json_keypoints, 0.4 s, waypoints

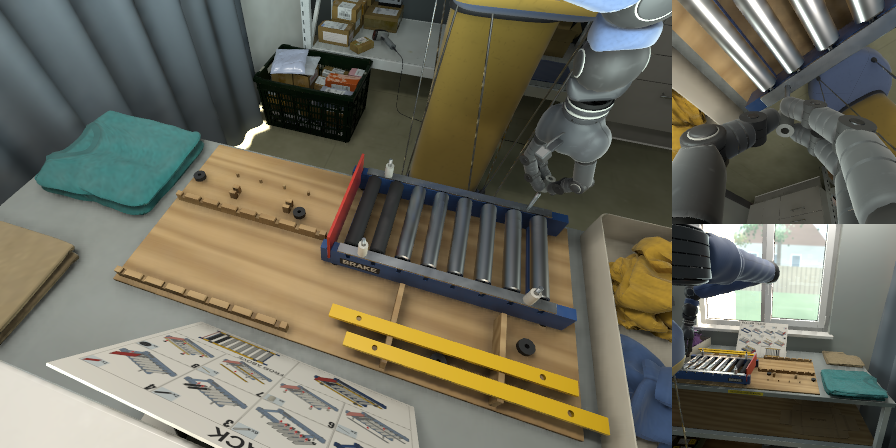R 556 67 163, -14 19 -97, -70 -71 -4, 4, tips 0 -15 176, 15 5 176, -15 17 178. Base. Camera 1105 -225 653, -57 -14 -81, -24 97 0
{"arm": {"points": [573.4, 44.1, 279.2, 564.7, 75.2, 163.0, 548.0, 58.3, 162.2], "thumb": [0.0, -15.2, 176.0], "index": [15.2, 5.2, 176.0], "middle": [-15.2, 16.9, 178.2]}, "base": [0.0, 0.0, 0.000]}

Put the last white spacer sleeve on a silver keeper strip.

{"arm": {"points": [578.4, 41.6, 254.7, 566.8, 71.5, 138.6, 552.8, 57.3, 138.0], "thumb": [0.0, -9.7, 173.9], "index": [15.2, 5.1, 176.1], "middle": [-15.2, 7.4, 174.6]}}
